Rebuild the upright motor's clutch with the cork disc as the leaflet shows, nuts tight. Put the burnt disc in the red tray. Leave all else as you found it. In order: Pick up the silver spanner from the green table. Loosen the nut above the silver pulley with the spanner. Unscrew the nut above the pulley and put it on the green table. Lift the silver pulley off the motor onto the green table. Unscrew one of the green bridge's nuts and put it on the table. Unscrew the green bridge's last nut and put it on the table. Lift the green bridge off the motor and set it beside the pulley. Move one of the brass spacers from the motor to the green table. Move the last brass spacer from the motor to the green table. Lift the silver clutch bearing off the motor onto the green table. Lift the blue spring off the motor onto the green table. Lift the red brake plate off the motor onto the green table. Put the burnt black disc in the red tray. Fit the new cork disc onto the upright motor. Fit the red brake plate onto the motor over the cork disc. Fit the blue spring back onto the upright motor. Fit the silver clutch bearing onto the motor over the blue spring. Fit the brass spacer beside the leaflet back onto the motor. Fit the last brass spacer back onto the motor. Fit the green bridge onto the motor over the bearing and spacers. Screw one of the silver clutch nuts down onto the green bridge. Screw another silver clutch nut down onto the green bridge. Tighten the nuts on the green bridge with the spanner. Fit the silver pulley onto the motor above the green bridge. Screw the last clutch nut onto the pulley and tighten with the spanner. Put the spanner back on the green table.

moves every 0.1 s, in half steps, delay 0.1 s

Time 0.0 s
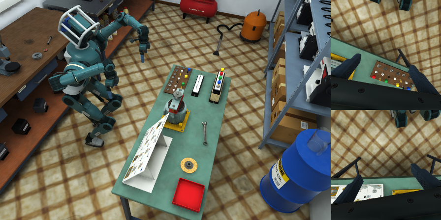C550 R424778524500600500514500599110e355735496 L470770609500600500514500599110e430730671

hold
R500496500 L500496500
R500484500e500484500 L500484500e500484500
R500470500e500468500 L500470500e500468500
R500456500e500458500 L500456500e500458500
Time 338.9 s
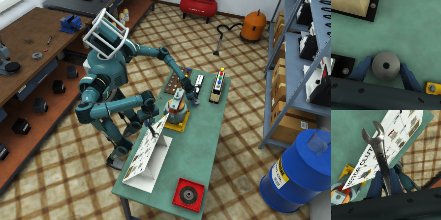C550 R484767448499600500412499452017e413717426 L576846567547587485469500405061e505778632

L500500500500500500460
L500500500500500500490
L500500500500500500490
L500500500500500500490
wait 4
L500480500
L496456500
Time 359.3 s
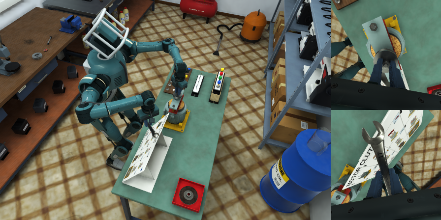C550 R484767448499600500412499452017e413717426 L531781527500600500552500414016e514737599

L498500500500620502500
L498500500500618502500
L498500500500618502500
L498500500500618502500e500500500
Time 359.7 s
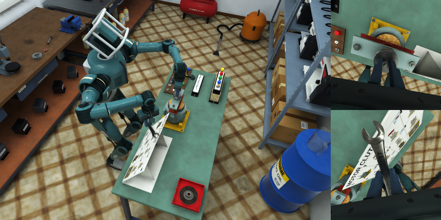C550 R484767448499600500412499452017e413717426 L531781527501600500467500406016e515739599

L498500500500618502500
L498500500500618502500
L498500500500618502500
L498500502500618504500
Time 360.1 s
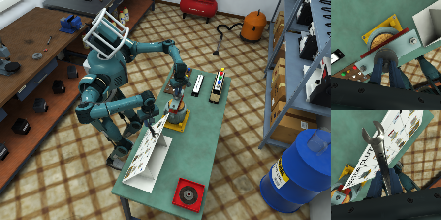C550 R484767448499600500412499452017e413717426 L531781527501600500407501465016e515739599

L498500502500618504500
L500500502500620502500
L500500502500618502500
L500500502500618502500
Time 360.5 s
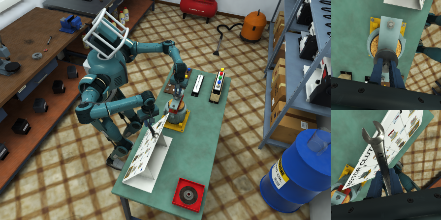C550 R484767448499600500412499452017e413717426 L530781527501600500413501549016e515740599

L500500500500618502500
L500500500500618502500
L500500500500618502500
L500500500500618502500
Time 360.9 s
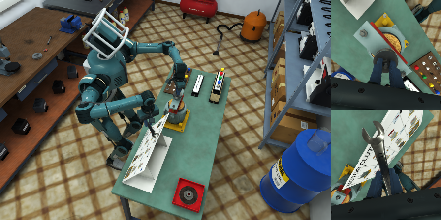C550 R484767448499600500412500452017e413717426 L530781527501600500482500598016e515741599

L500500500500618502500
L500500500500618502500
L500500500500612502510
L500500500500570502500
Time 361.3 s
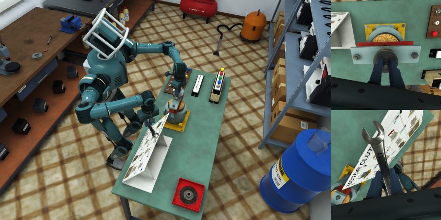C550 R484767448499600500412499452017e413717426 L530781527500600500563500578016e515742599

hold
L500500500
L500500500500492500500
L500500500500452500500
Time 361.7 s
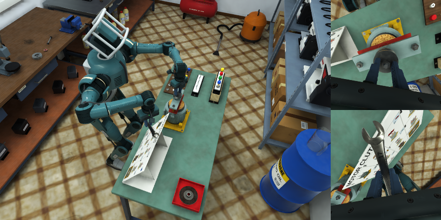C550 R484767448499600500412499452017e413717426 L531781527500600500577500563026e515743598

L500500500500408498500
L500500500500386498500
L500500500500382498500
L500500500500380500500
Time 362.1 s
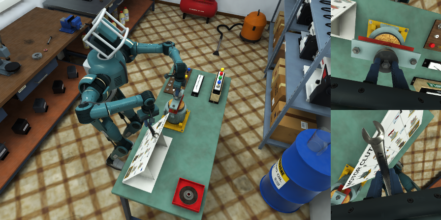C550 R484767448499600500412499452017e413717426 L530781527500600500522500598026e515742598

L500500500500380500500
L500500500502382500500e498488502
L500500500502382498500
L500500500500382498500
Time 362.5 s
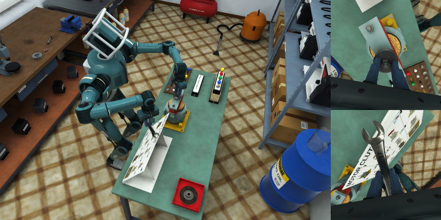C550 R484767448499600500412499452017e413717426 L531781527500600500439500579026e515741599

L500500500500382498500
L500500502500382500500
L500500500500382500500
L500500500500382498500
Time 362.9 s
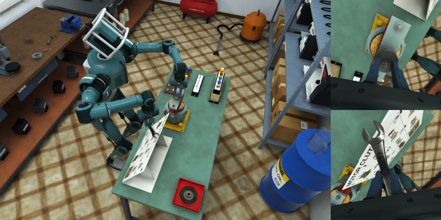C550 R484767448499600500412499452017e413717426 L531781527500600500400500493026e515740599

L500498500500382498500
L500498500500382500500
L500500500502382500500
L500502500502382500500
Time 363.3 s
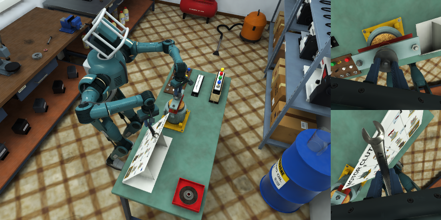C550 R484767448499600500412499452017e413717426 L531781527500600500433500426026e515739599

L500500500500382498500
L500500500500382498500
L500500500500380500500
L500500500502380500500
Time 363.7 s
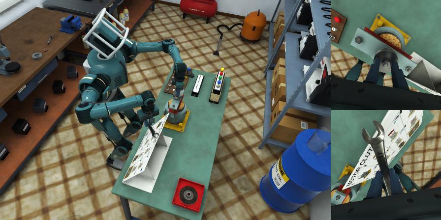C550 R484767448499600500412499452017e413717426 L531781527500600500513500401026e515738599

L500500502502382500500
L500500500500384498500
L500500500500390498500
L500498500500428500500
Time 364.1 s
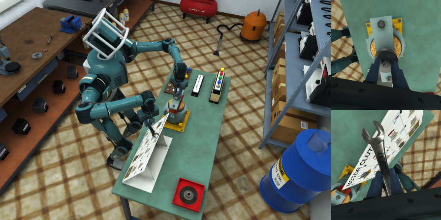C550 R484767448499600500412499452017e413717426 L531781527500600500584500446026e514737599

hold
L500500500500496500500
hold
hold
L500500500500500500474
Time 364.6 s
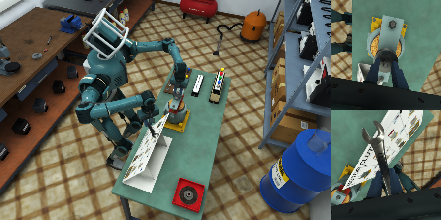C550 R484767448499600500412499452017e413717426 L531781527500600500594500465026e514736599

hold
hold
hold
L500500500500510500500
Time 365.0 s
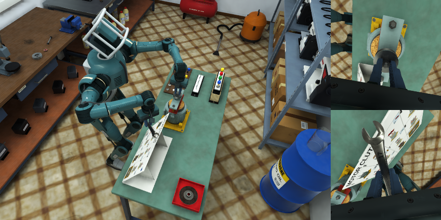C550 R484767448499600500412499452017e413717426 L531781527500600500594500465016e514736599

L500500500500550500500
L500500500500592500500
L500500500500614502500
L500500500500618502500
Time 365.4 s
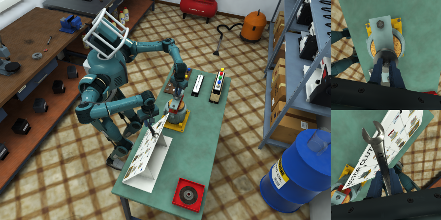C550 R484767448499600500412499452017e413717426 L530781527500600500560500420016e514737599

L500500500500616502500
L500500500500618502500
L500500500498618502500
L500500500498616502500
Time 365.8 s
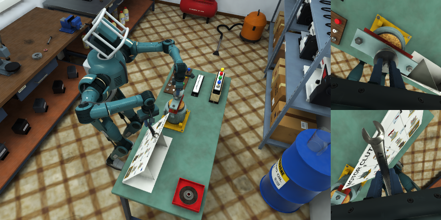C550 R484767448499600500412499452017e413717426 L531781527500600500477500403016e515739599

L500500500498618500500e500496500
L500500500498620500500
L500500500500618502500
L500500500500618502500
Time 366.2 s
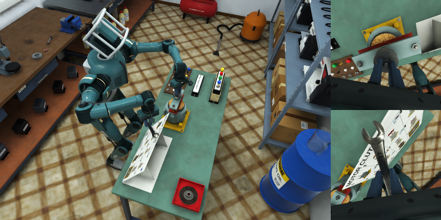C550 R484767448499600500412499452017e413717426 L531781527500600500411501455016e515739599

L500500500498618502500
L500500500498618502500
L500500500498618502500
L500500500500618502500
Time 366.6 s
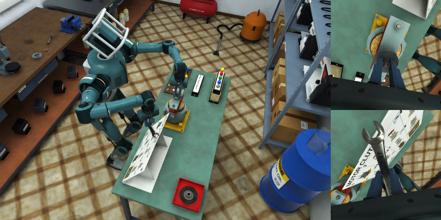C550 R484767448499600500412500452017e413717426 L531781527500600500408500539016e515740599

L500500500500620502500
L498500500500618502500
L498500500500618502500
L498500500500616502500
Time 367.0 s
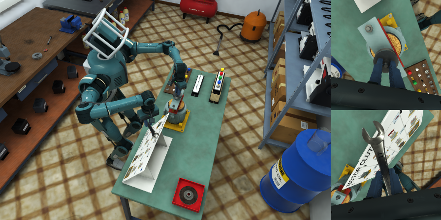C550 R484767448499600500412499452017e413717426 L531781527501600500461500592016e515741599

L498500500500618502500
L498500500500620502500
L498500500500618502500
L498500500500612502510
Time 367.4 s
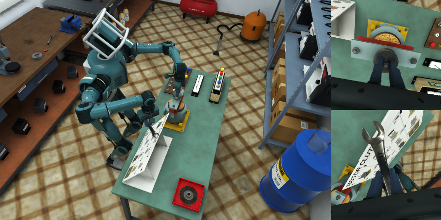C550 R484767448499600500412499452017e413717426 L531781527501600500545500589016e515742599

L498500500500568502500
L500500500500526502500
hold
L500500500500492500500
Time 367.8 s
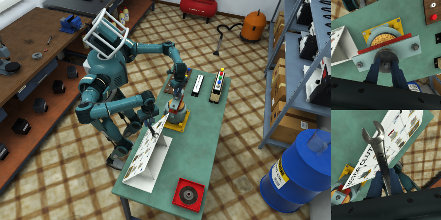C550 R484767448499600500412499452017e413717426 L530781527500600500578500563026e515743599

L500500500500456500500
L500500500500418500500
L500500500502398500500
L500500500502394498500
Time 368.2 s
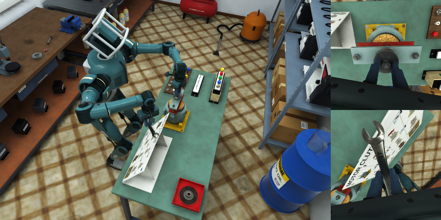C550 R484767448499600500412499452017e413717426 L530781527500600500547500589026e515743598

L500500500500392498500
L500500500500394498500
L500500502500394500500
L500500500500394500500
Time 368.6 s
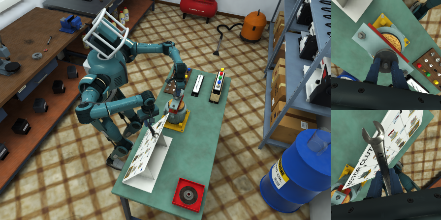C550 R484767448499600500412499452017e413717426 L530781527500600500470500595026e515742598

L500500500500394500500
L500500500500394498500e498486504
L500500500502394498500
L500498500502394500500
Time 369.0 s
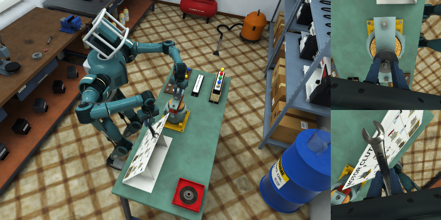C550 R484767448499600500412499452017e413717426 L531781527500600500411500546026e515741599

L500500500500394500500
L500500500500394498500
L500500500500394498500
L500500500500402498500
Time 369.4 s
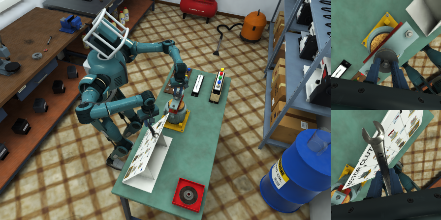C550 R484767448499600500412499452017e413717426 L530781527500600500408500461026e515739599

L500500502500438500500
L500500502500478500500
hold
hold
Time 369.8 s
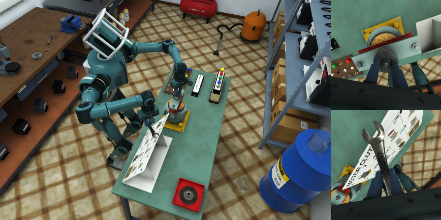C550 R484767448499600500412499452017e413717426 L530781527500600500422500437026e515739599

L500500500500500500474
hold
hold
hold
hold
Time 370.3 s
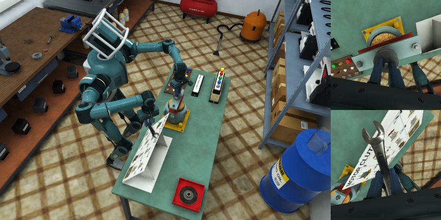C550 R484767448499600500412499452017e413717426 L530781527500600500423500437016e515739599

hold
L500500500500508500500
L500500500500542500500
L500500500500580500500
L500500500500600502500
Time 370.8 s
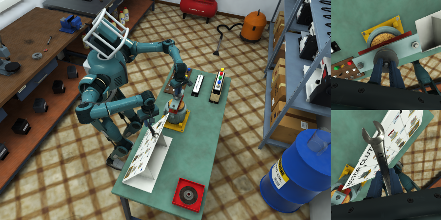C550 R484767448499600500412499452017e413717426 L531781527500600500411500455016e515739599

L500500498500602502500
L500500498500604502500
L500500498498604502500
L500500500498602502500
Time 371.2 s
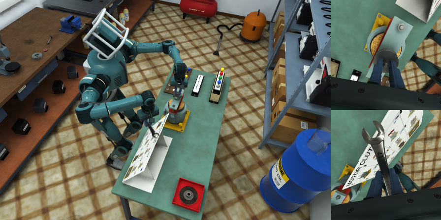C550 R484767448499600500412499452017e413717426 L531781527500600501402500519016e515740599

L500500500500602502500
L498500500500604502500
L498500498500604502500
L498500498500602502500
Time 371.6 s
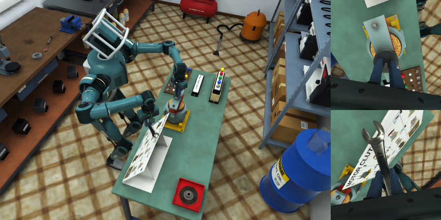C550 R484767448499600500412499452017e413717426 L531781527501600500450500587016e515741599

L498500500500600502500
L498500500500588502500
L498500500500570502500
L498500500500562502500
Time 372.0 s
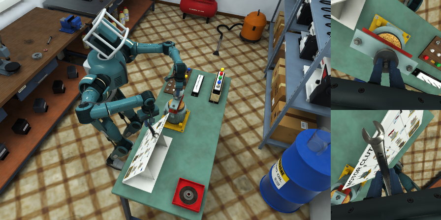C550 R484767448499600500412499452017e413717426 L531781527501600500516500599016e515742599

L498500500500556502500
L498500500500536502500
hold
hold
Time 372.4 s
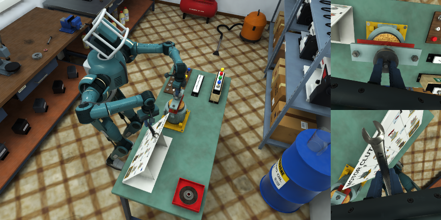C550 R484767448499600500412499452017e413717426 L531781527501600500546500589016e515742599

L498500500500502502511
hold
hold
hold
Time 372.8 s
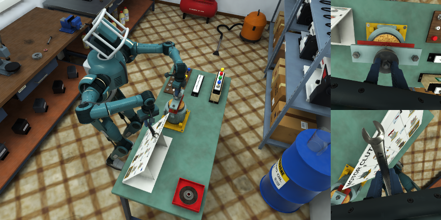C550 R484767448499600500412499452017e413717426 L530781527500600500547500588027e515743599

R502500504500498500500 L500494500
R510500525500488500500 L500464500e496468498
R521502552500472500500 L503434506e492440501
R531502582500452498500 L514428541500496498500e490432529
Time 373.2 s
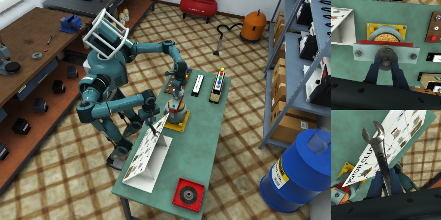C550 R486767451499600500416500446017e414717427 L530776527500600500547500588027e515740598

R543502605502434498500 L527438580500492500500e490450567
R548498614500424500500 L535460605e489470587
R550496616500418500500 L536478615500496500500e484478596
R548496614502422500500 L536490617500496500500e482492594
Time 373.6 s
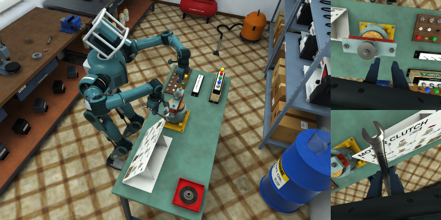C550 R495767473500600499452499412017e429712434 L536765544500600500544500590027e512729610

R546494614502430500500 L536494619e480506590
R544492617502440500500 L538500619502498500500
R542494619502446498500 L539502621502496500500
R542498619500454498500 L539504621
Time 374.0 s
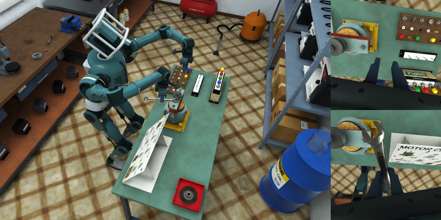C550 R505766499499600500501500400017e447710447 L544764570500600500542500591027e508729630

R542506615500460498500 L536506619500496500500
R539520605502468500500 L534510614500496500500
R532534588502476500500 L529512600500496500500
R523540558500486498500e530516550 L522510572
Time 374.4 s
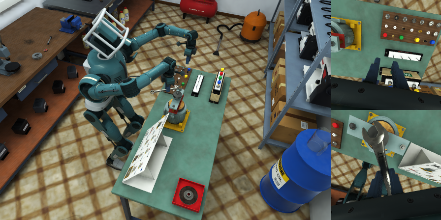C550 R514769522499600500529500404017e462712465 L552766595500600500539500592027e502734644

R515534531500494498500e517512529 L514506547502498500500
R507520511e507508511 L506504526
Re502502502 Le496494504
R500500498500500500500 L500500500500500500500
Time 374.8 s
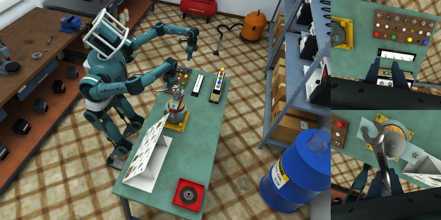C550 R517775529500600500533500406017e467715473 L554768604500600500538500593027e499736649

hold
R496500496
R480500480500502500500
R465500461500506500500
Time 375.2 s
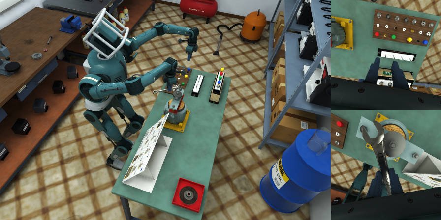C550 R516776528500600500533500406017e466715473 L555768604500600500538500592027e499735649

R453502448500508500500
R451506446500508502500
R460518457500506502500
R476530474
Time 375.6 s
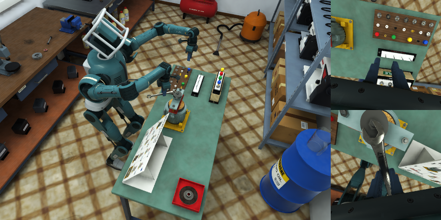C550 R506777517500600500528500404017e460713461 L554767604500600500538500592027e499735649

R497528492 L500500500
R513516507
R513506509
hold
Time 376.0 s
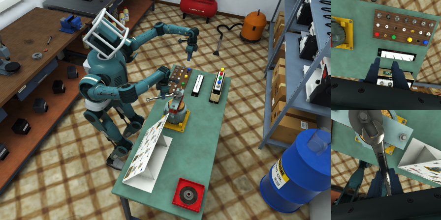C550 R506782516499600500528500404017e460715458 L554767604500600500538500593027e499735649

hold
hold
hold
R502498502
R506498503
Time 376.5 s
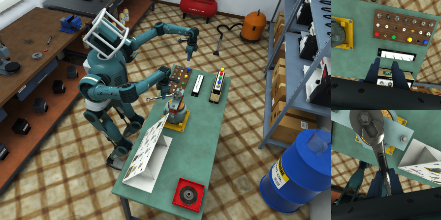C550 R507782516500600500528500404017e460716459 L554767604500600500538500592027e499735649

R508500505
R509500507
R509500507
R508498505
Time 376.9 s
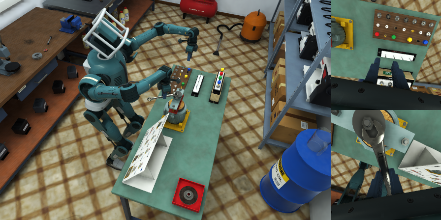C550 R508782518500600500528500404017e461716460 L554767604500600500538500592027e499735649

R508498505
R508500505
R506500503
hold
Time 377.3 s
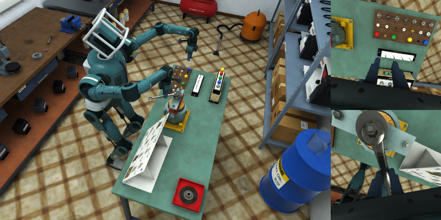C550 R510782519500600500528500404017e462716462 L554767604500600500538500592027e499735649

hold
hold
R497500510500514500500
R494500519500528500500
R494498523500532500500
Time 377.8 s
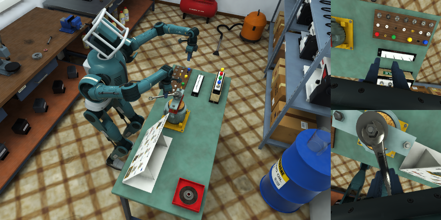C550 R510782520500600500521500402017e463716463 L554767604500600500538500592027e499735649

R496498524500534500500
R496498526500534500500
R498498526502534500500
R500498526502534502500e502486526
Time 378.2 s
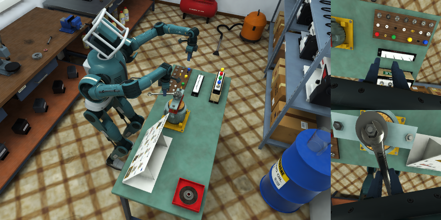C550 R509782525500600499499499400017e464714467 L554767604500600500538500592027e499735649

R502498526502534502500e502486526
R502498518500522500500e503494516
hold
hold
